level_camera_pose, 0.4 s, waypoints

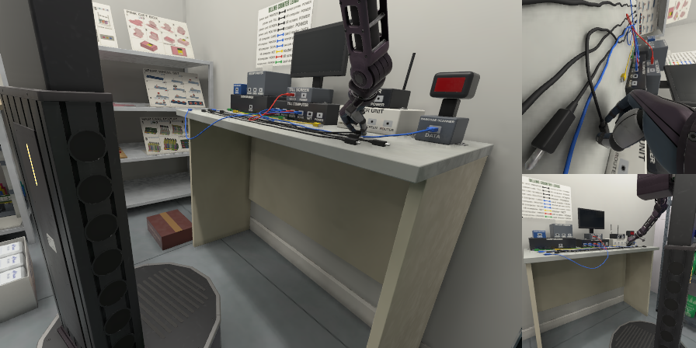R 278 77 674, 58 77 27, -43 0 90, 11, tips 13 23 105, 13 56 105, 5 37 62, -8 34 56, -18 33 50. Base. Camera 939, 2 31 95, 100 -6 0
R570519419558577527457500590011t500500500i500500500m500500500r500500500l500500500 B500500500

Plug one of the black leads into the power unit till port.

R570519419558577527457500590003t500506500i501495500m500499500r500500499l500500499
